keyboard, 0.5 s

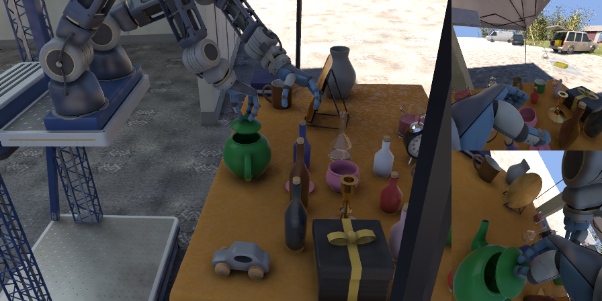R 21 517 1055, 5 100 -8, 94 -1 35, 7, tips 12 27 104, 17 43 104, 4 51 106, -11 42 102. L 163 464 1001, -9 64 -76, -99 -1 11, 66, tips 13 0 104, 18 -78 105, 3 -78 105, -10 -79 103. Camera 699, -3 51 86, 100 7 0

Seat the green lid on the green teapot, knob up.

R> a2 f29 w3 k4 l2 x7
